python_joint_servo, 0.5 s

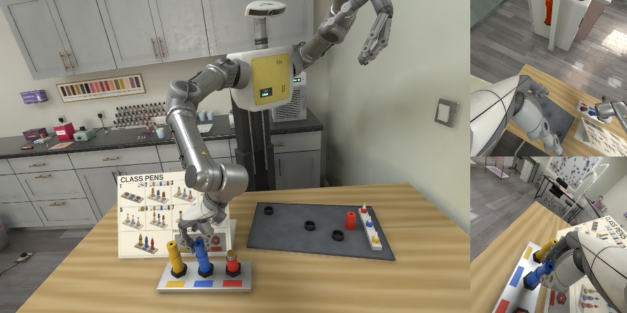R joints 67 63 -92 48 -101 88 -49, 596 -616 115, 0 0 -100, -64 -76 0, 19, tips 15 32 134, 26 67 136, 7 67 135, -11 47 60. L joints 110 2 -31 33 71 -101 81, 694 -204 586, -42 -54 -73, -79 -17 59, 104, tips 9 10 133, 25 -112 135, 6 -113 135, -11 -113 131. Torso joints 895. Base. Camera 1109 -708 593, -83 38 -40, 46 88 -12
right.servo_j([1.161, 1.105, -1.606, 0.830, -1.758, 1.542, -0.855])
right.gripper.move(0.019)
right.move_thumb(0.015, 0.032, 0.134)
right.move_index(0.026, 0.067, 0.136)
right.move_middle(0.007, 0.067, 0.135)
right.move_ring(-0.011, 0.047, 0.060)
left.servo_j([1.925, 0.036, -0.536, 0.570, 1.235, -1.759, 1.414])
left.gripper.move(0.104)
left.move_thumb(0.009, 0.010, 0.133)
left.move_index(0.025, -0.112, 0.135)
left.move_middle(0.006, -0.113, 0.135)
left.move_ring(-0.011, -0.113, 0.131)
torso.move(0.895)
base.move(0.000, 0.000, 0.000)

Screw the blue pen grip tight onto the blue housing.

right.servo_j([1.141, 1.007, -1.568, 0.582, -1.663, 1.662, -0.759])
right.gripper.move(0.005)
right.move_thumb(0.016, 0.054, 0.127)
right.move_index(0.024, 0.055, 0.132)
right.move_middle(0.006, 0.059, 0.131)
right.move_ring(-0.011, 0.046, 0.061)
left.servo_j([1.927, 0.035, -0.537, 0.566, 1.236, -1.759, 1.411])
